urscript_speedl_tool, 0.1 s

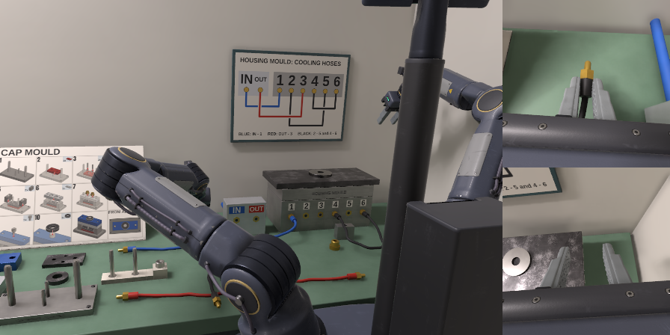R 461 159 1324, -18 71 68, 97 0 25, 40. L -180 454 1200, -14 68 72, 98 0 19, 15. Base. Camera 526, 1 25 97, 100 -4 0

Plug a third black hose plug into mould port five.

speedl(in_tool([0.000, 0.000, 0.000, 0.00, 0.00, 0.00]), a=5) # right
rq_move(161) # right
speedl(in_tool([0.103, -0.004, -0.217, 0.00, 0.00, 0.00]), a=5) # left
rq_move(255) # left
set_base([0.000, 0.000, 0.00])
